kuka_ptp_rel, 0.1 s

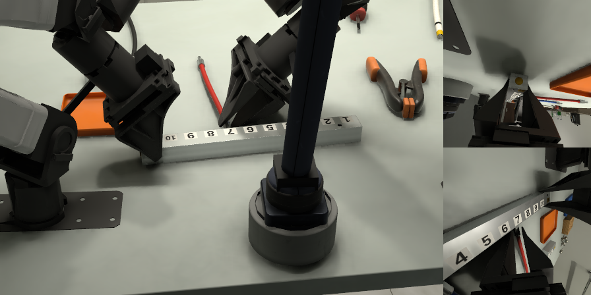R joints 49 14 130 1 57 52, 212 60 20, -9 72 -69, -10 68 73, 18. L joints 33 -45 160 38 62 -42, 165 166 17, 8 -62 -78, 99 13 0, 30. Camera -638 103 578, 82 -3 -58, -4 -100 -1

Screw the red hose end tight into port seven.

R: PTP_REL {A1 -0.83, A2 0.73, A3 2.42, A4 -6.40, A5 -2.58, A6 1.31}
L: GRIP(19.9)
